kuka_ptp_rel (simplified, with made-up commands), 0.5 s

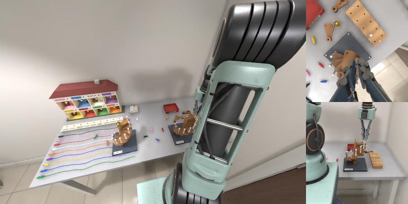R joints 28 18 -10 110 4 53 -12, 388 -257 227, 0 0 -100, -45 -89 0, 8. Torso joints 385. Base. Camera 2 118 729, 73 -15 -67, -21 -98 0

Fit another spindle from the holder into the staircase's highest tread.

PTP_REL {A1 0.00, A2 0.07, A3 0.00, A4 -0.03, A5 0.01, A6 0.00, A7 0.00}
GRIP(24.0)
